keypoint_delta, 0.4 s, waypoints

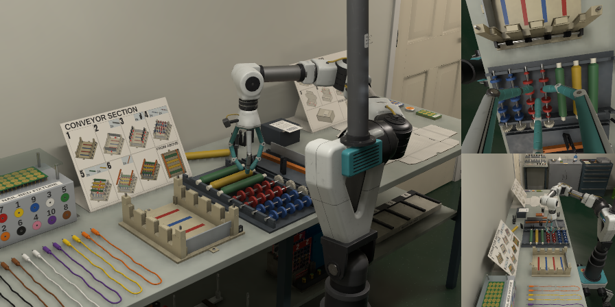R 57 896 1982, -1 100 -2, -7 2 100, 24, tips 0 -19 200, 16 9 200, -16 9 199. Base. Camera 1033, 0 39 92, 100 -1 0

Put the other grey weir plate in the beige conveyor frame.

R557500624489500508514499497t500500500i500500500m500500500 B500500500
